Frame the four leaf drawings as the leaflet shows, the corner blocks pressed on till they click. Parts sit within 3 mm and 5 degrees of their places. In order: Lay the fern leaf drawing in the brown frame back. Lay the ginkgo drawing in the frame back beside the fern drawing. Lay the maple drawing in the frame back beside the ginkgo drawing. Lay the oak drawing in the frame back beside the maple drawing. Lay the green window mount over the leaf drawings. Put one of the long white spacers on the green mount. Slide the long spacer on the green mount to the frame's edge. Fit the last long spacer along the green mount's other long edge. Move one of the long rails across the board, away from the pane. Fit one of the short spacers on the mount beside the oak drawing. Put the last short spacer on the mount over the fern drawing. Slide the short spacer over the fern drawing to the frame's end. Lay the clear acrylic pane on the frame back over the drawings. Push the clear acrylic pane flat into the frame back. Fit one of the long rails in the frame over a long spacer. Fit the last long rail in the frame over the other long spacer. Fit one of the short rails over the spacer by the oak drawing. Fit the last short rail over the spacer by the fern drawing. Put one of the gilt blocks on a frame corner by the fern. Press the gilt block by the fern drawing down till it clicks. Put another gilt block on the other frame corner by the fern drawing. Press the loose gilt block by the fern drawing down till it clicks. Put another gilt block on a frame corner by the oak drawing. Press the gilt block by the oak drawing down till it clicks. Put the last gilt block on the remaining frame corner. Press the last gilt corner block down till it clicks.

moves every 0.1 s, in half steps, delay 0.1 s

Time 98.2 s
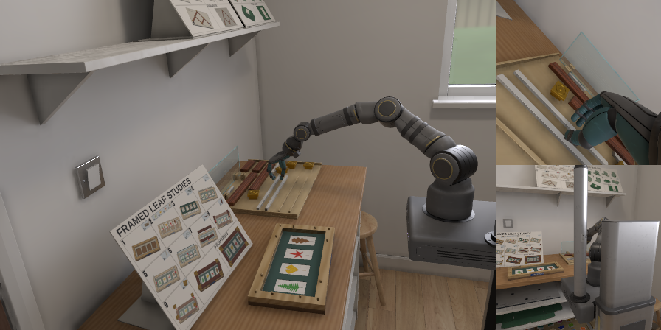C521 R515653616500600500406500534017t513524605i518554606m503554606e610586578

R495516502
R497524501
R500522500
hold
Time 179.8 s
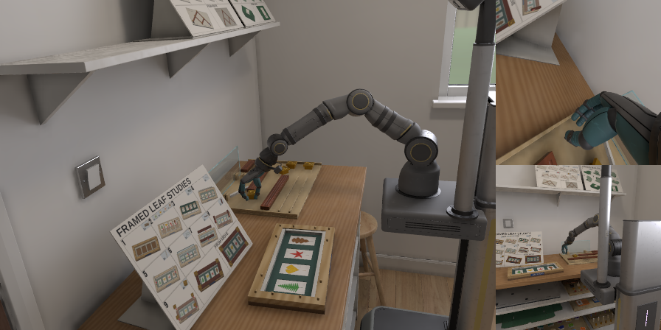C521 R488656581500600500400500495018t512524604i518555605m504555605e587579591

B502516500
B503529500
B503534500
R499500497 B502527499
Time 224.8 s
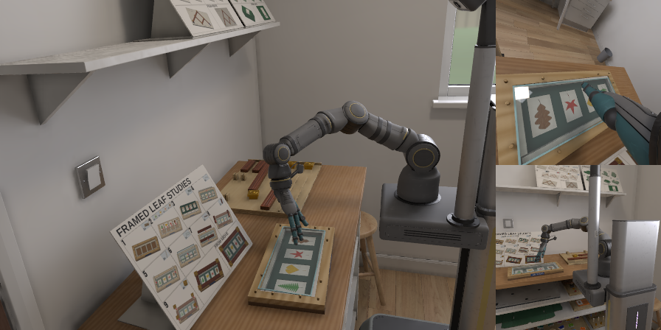C521 R516650517491594533524534409025t547588562i522621581m503628585e575585568

R501502503500500500500
R501500503
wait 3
R501514503e495510504
R501532503e493516505
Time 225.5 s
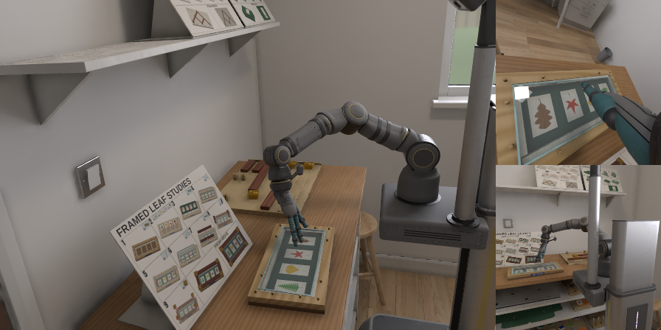C521 R516651517491594533523534409025t547588562i522621581m503628585e574585568

R501542503e491518504
R501542503502500501500e492516503
R502530501
R502520501
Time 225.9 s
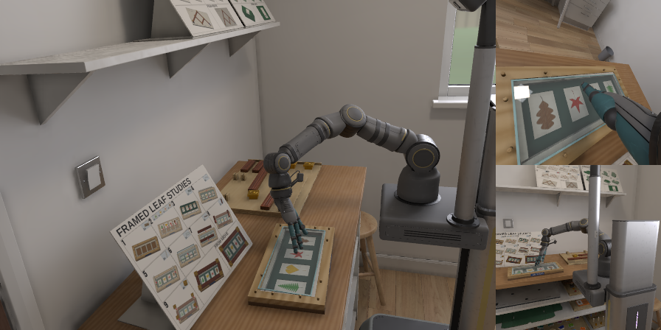C521 R516658517491594534523535409025t547588562i522621581m503628585e573588569

R502512501
R501508503
R500504500m500499501
hold
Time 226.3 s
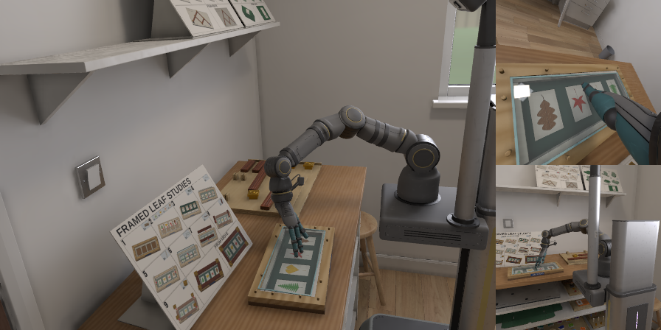C521 R516660517491594534523535409025t547588562i522621581m503629585e573589569

Rm501499502
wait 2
Rm500500501
R502496501
R502488501m500500499
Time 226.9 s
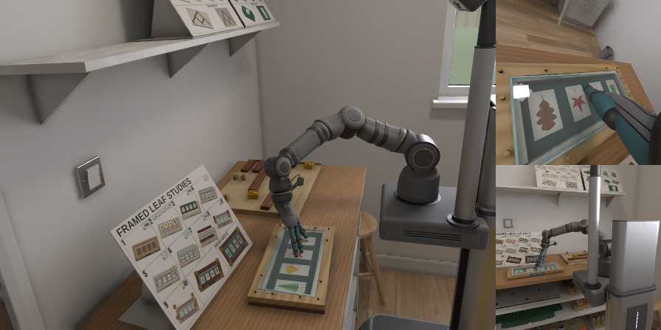C521 R516660517491594533523534409025t547588562i522621581m504629585e573589569

R501470503m500498502
R501456503m500499500
R501460503m500501500
hold
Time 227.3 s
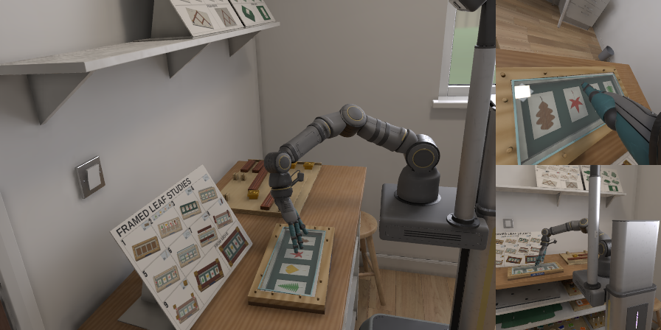C521 R516655517491594534523535409025t547588562i522621581m504628587e573588569

hold
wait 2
Rm500500499
hold
Rm500500499
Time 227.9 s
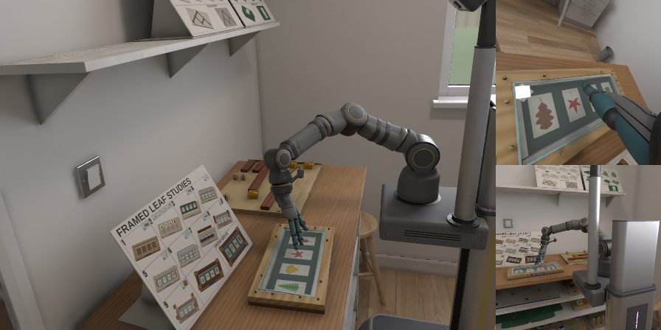C521 R516653517491594534523535409025t547588562i522621581m504629586e574587569

hold
hold
R496504503498500499500m500500501
R493512505
R493524505
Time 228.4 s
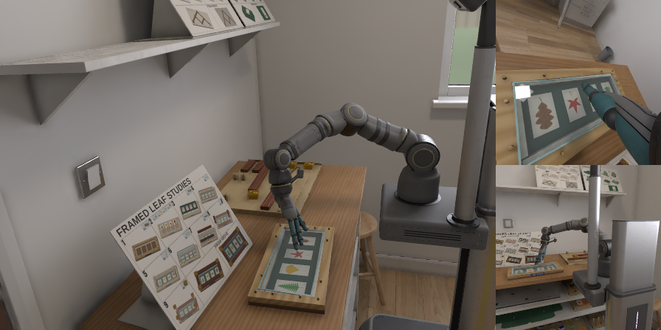C521 R516654517491594533523535409025t547588562i522621581m504629585e574587569

R496530503
R499528502
R499518502
R501512503
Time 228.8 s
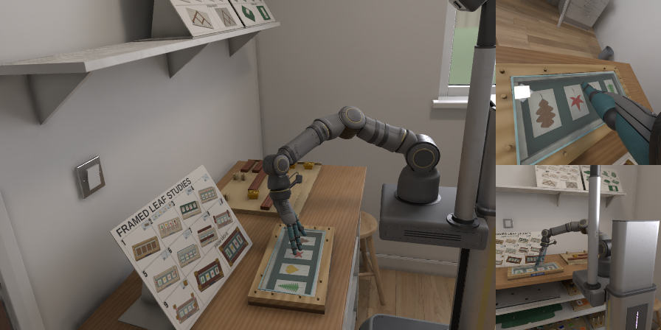C521 R515658517492594533524534409025t547588562i522621581m504629586e573589569

R502508501
R504504497
R506502496
hold
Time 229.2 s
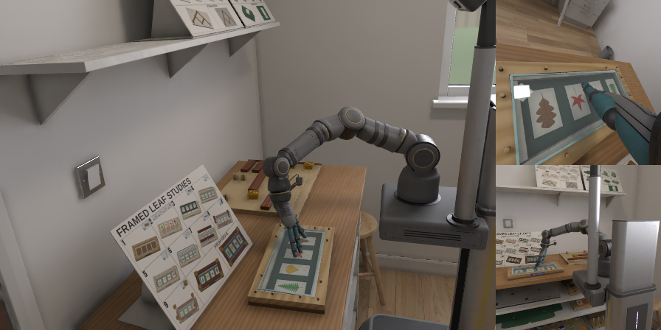C521 R515660517491594533523534409025t547588562i522621581m504629586e572590569

hold
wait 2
R502494501
R502486501m501500499
R501468503
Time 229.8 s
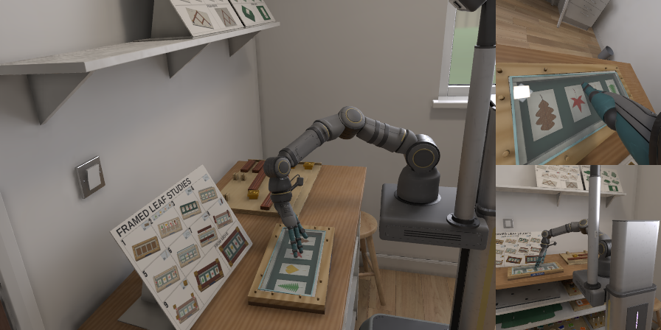C521 R516660517492594533523534409025t547588562i522621581m503629586e573589569

R501454503
R501460503
hold
hold
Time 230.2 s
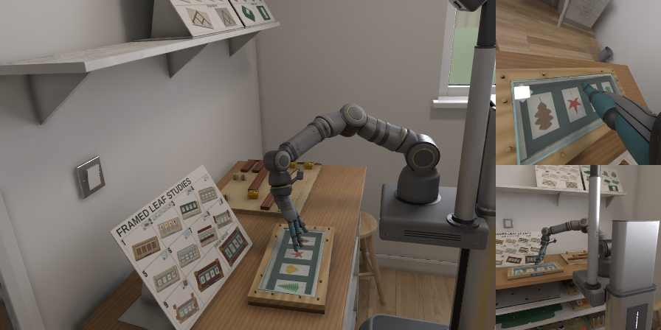C521 R516654517491594533524534409025t547588562i522621581m504629585e574587569

Rm500500501
hold
hold
hold
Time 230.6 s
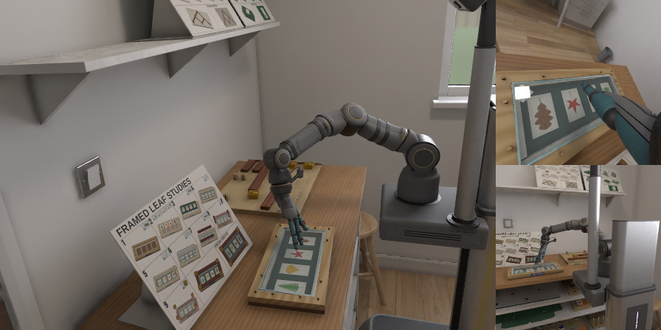C521 R516653517491594533524534409025t547588562i522621581m504629585e574587569

R496506503
R495514506
R495524506
R495530504
R499528502
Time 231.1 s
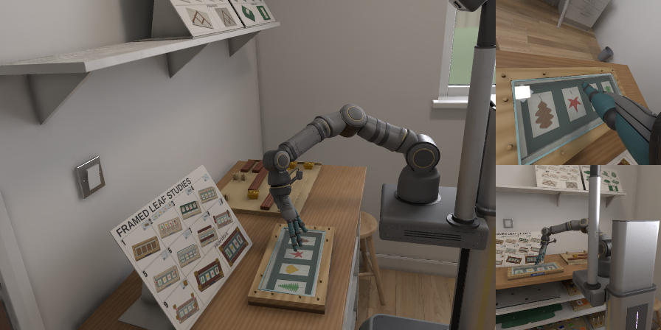C521 R515655517492594533524534409025t547588562i522621581m504629586e573588568

R500520500
R502512501
R502508501
R504504500
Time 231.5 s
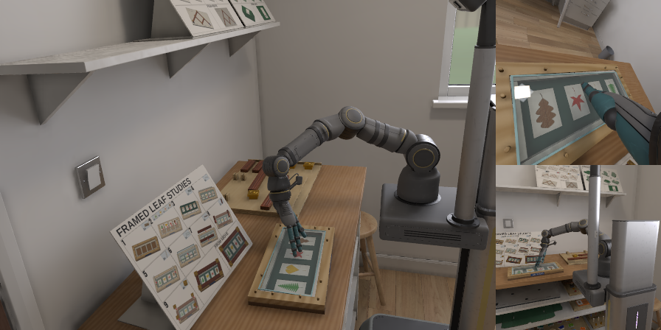C521 R515659517492594533524534409025t547588562i522621581m504629586e573589568

R505502498m500501499
R505500498
R504500500
Rm500499500
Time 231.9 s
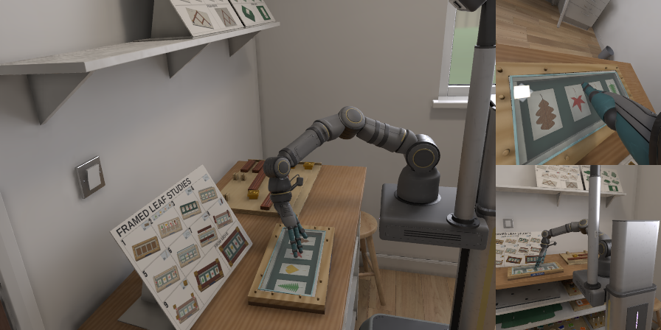C521 R516660517492594533523534409026t547588562i522621581m504630585e573589569

R501498503
R501494503m500500499
R501486503m500499501
R501468503
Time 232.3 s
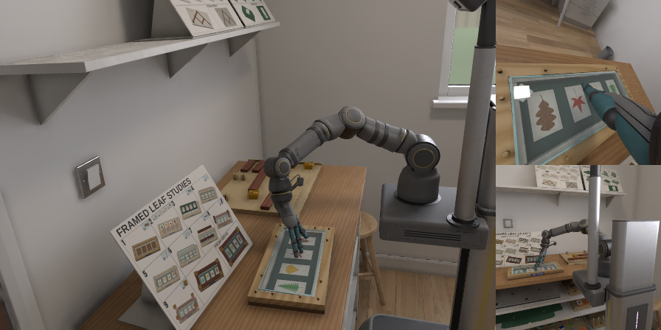C521 R516660517492594533523534409025t547588562i522621581m503629584e573589569

R501454503
R499460502
hold
hold
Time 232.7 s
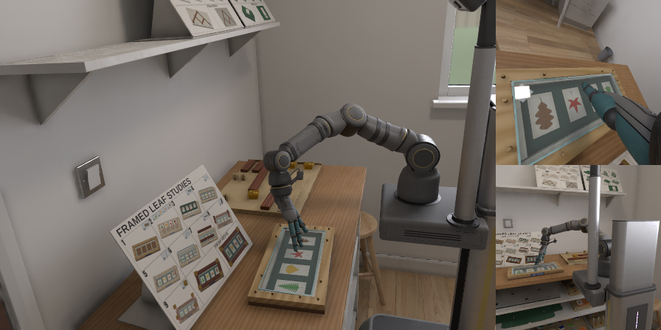C521 R516654517491594533523534409025t547587562i522621581m503628586e574587569

hold
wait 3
R495496488498508499500
R489494474497520501500
R482490457496532500500
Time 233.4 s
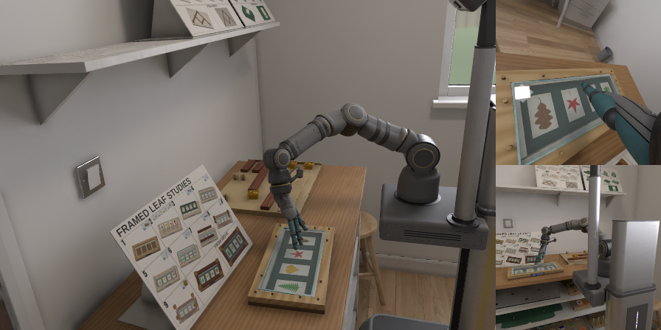C521 R516653516492594533523534409025t547587562i522621581m503628586e574587568

R479488444495542502500
R476488441495546502500
R476488438495548502500
R474486437495548502500
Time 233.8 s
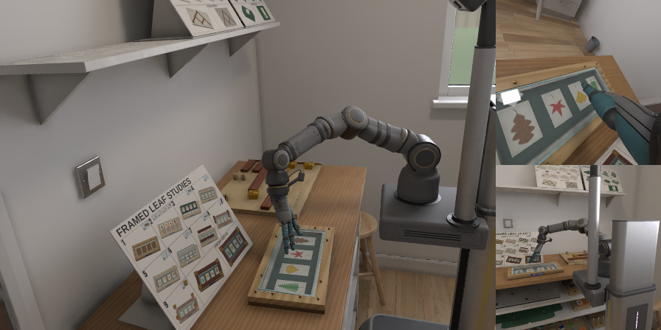C521 R512652508499595532503532405025t547587562i522621581m503628586e573588562

R474486437495548502500
R474486437495548502500
R474488437495548502500
R475494440495548502500
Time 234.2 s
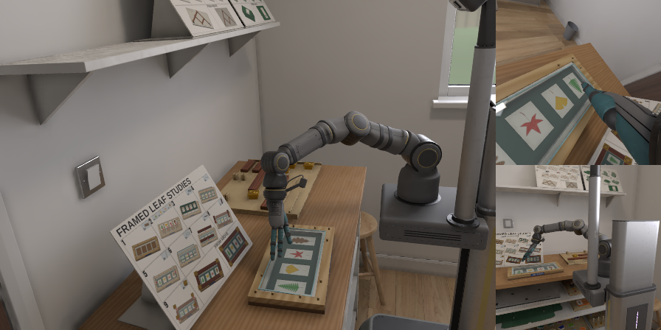C521 R508650497507596529476529407025t547587562i522621581m503628586e572590554

R476502445495544502500
R483522462495530502500
R490536479496516503500
R496534494
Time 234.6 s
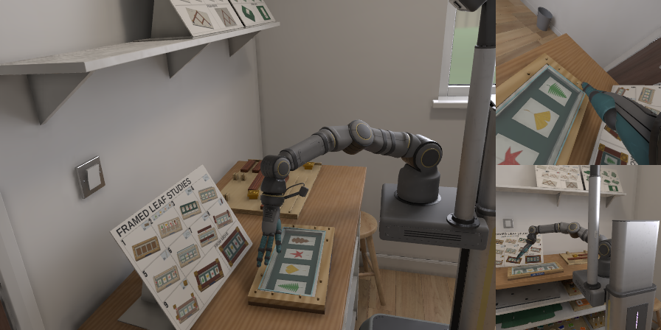C521 R505650487513596523453527416025t547587562i522621581m503628586e573595545

hold
R501506503500500500500
hold
hold
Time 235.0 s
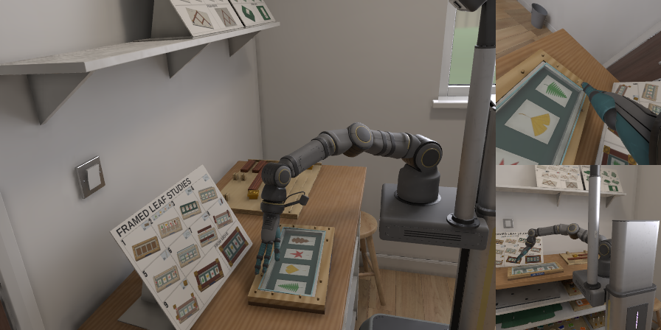C521 R504655486513597522451526417025t547587562i522621581m503628586e572596544

hold
hold
R499514502
R498528504
R498534504
